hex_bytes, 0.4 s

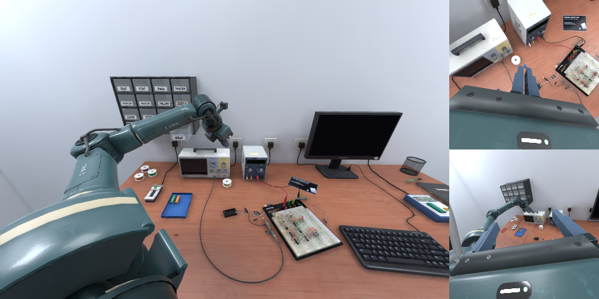R 252 -29 62, -49 7 87, 87 1 49, 110. L 1 247 577, 31 80 51, 71 16 -69, 5. Camera 562, 0 43 90, 100 0 0

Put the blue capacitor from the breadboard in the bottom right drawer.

8008008008008008000008234CD650967971517EFC
